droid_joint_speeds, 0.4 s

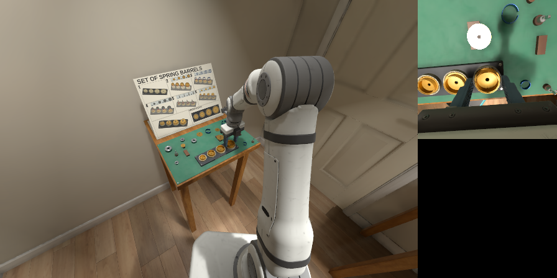R joints -9 25 106 0 48 -26, 566 78 37, 1 0 -100, 58 -82 1, 53. Torso joints 444. Base. Camera 6 155 595, 72 5 -70, 6 -100 0

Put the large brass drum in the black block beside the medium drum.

[0.09, -0.03, -0.06, 0.01, 0.09, -0.93, 0.72, 0.000, 0.000, 0.000, 0.000]
